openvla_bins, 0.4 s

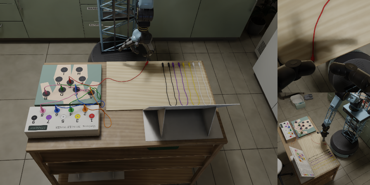R 10 -235 1515, -8 66 75, -91 -35 21, 24, tips 0 -27 157, 30 124 157, 0 20 159, -30 123 158. Base. Camera 1970, 6 -60 -80

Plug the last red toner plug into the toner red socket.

149 133 147 139 135 132 37 128 130 128 128 127 127 128 127 128 128 127 129 128 128 128
